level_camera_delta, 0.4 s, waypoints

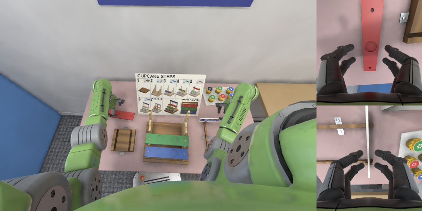R 393 773 345, -1 100 0, 3 0 100, 26, tips 18 -21 146, 18 21 147, -18 21 147, -18 -21 147. L -291 824 410, 0 100 -1, -15 -1 -99, 71, tips 18 44 146, 18 -43 146, -18 -44 146, -18 44 146. Base. Camera 895, 0 88 47, 100 0 0

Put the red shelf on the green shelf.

R497496496501500500501i500500500m500500500r500500500 L497498496501500500500t500500500m500500500r500500500 B498501500
